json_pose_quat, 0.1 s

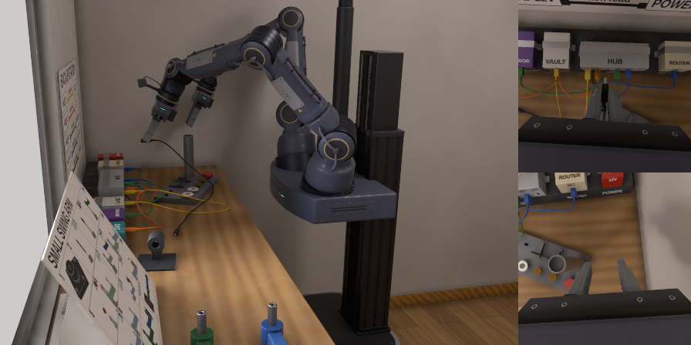R 416 -341 199, 44 -1 -90, -2 -100 0, 40. L 581 -40 210, 46 -3 -89, -7 -100 0, 10. Base. Camera 646 1603 548, -24 -93 -27, -97 24 1
{"right": {"position": [0.416, -0.341, 0.199], "rotation": [0.002, 0.975, -0.011, 0.224], "gripper": 0.040}, "left": {"position": [0.581, -0.040, 0.210], "rotation": [0.008, 0.971, -0.033, 0.238], "gripper": 0.010}, "base": [0.000, 0.000, 0.000]}

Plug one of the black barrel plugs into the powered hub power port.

{"right": {"rotation": [0.001, 0.975, -0.011, 0.224]}, "left": {"position": [0.601, -0.094, 0.191], "rotation": [0.006, 0.971, -0.013, 0.240], "gripper": 0.000}}
